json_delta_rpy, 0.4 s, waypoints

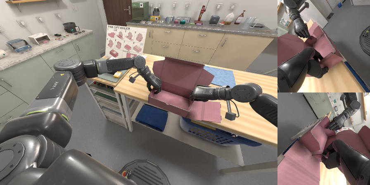R 540 -104 905, 38 8 -92, 1 100 9, 0, tips 11 43 121, 16 54 124, 7 45 63, -10 43 56, -22 42 51. L 522 129 890, 14 -2 -99, 7 100 -1, 7, tips 16 -32 123, 16 -57 123, 6 -51 68, -10 -43 56, -22 -42 52. Base. Head 24 44. Camera 97 34 1354, 61 29 -74, 41 -91 -3

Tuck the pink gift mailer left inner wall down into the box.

{"right": {"position": {"x": -0.1, "y": -1.8, "z": -2.2}, "rotation": {"roll": -0.3, "pitch": 0.1, "yaw": -0.1}, "thumb": {"thumb_x": 6.1, "thumb_y": 21.1, "thumb_z": -10.8}, "index": {"index_x": 5.9, "index_y": -26.2, "index_z": -13.9}, "middle": {"middle_x": -0.1, "middle_y": 0.2, "middle_z": 0.6}, "ring": {"ring_x": -0.4, "ring_y": -0.5, "ring_z": -0.2}, "little": {"little_x": 0.4, "little_y": 0.0, "little_z": -0.1}}, "left": {"position": {"x": -1.9, "y": 0.8, "z": -20.6}, "rotation": {"roll": -1.3, "pitch": 0.5, "yaw": 0.0}, "grip": 0.00, "thumb": {"thumb_x": 0.2, "thumb_y": -9.4, "thumb_z": -1.8}, "index": {"index_x": -0.1, "index_y": 2.0, "index_z": -0.4}, "middle": {"middle_x": 0.0, "middle_y": 2.1, "middle_z": -0.5}, "ring": {"ring_x": 0.5, "ring_y": -0.4, "ring_z": -1.0}, "little": {"little_x": 0.4, "little_y": 0.0, "little_z": 0.0}}}
